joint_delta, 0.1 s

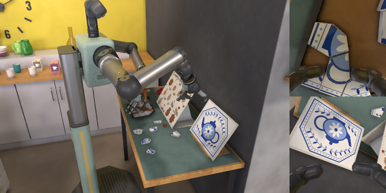R joints 114 97 -97 117 -78 3 -9, 466 -482 342, 45 14 -88, -47 88 -10, 41, tips 0 -30 130, 23 100 132, 0 28 131, -23 102 129. L joints 75 20 -114 112 -68 -23 14, 345 72 34, -1 1 -100, 97 23 -1, 37, tips 0 28 129, 23 -103 129, 0 -27 131, -23 -103 129. Torso joints 831. Base. Camera -192 -1390 903, 33 83 -44, 92 -38 -3

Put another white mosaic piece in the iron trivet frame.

R500500500500500500499499t500500500i500503497m500500500r500500500 L565502506553474545547501t500501500i500500500m500500500r500500500 B500500500
